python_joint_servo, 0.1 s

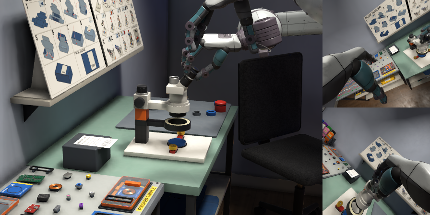R joints 109 26 -85 126 12 -91 74, 692 103 277, 57 0 -82, 78 29 55, 21, tips 21 36 153, 34 77 155, 8 76 154. L joints 95 87 -35 123 85 -86 35, 567 444 426, 0 0 -100, -100 0 0, 119, tips 22 14 152, 30 -130 154, 6 -130 154. Torso joints 412. Base. Camera 436 1715 662, 21 -93 -30, -98 -22 1
right.servo_j([1.900, 0.459, -1.475, 2.207, 0.210, -1.582, 1.287])
right.gripper.move(0.021)
right.move_thumb(0.021, 0.036, 0.153)
right.move_index(0.034, 0.077, 0.155)
right.move_middle(0.008, 0.076, 0.154)
left.servo_j([1.658, 1.527, -0.602, 2.153, 1.484, -1.506, 0.608])
left.gripper.move(0.119)
left.move_thumb(0.022, 0.014, 0.152)
left.move_index(0.030, -0.130, 0.154)
left.move_middle(0.006, -0.130, 0.154)
torso.move(0.412)
base.move(0.000, 0.000, 0.000)

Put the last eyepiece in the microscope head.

right.servo_j([1.897, 0.459, -1.477, 2.204, 0.205, -1.577, 1.287])
right.gripper.move(0.005)
right.move_thumb(0.024, 0.050, 0.150)
right.move_index(0.032, 0.067, 0.151)
right.move_middle(0.008, 0.072, 0.152)
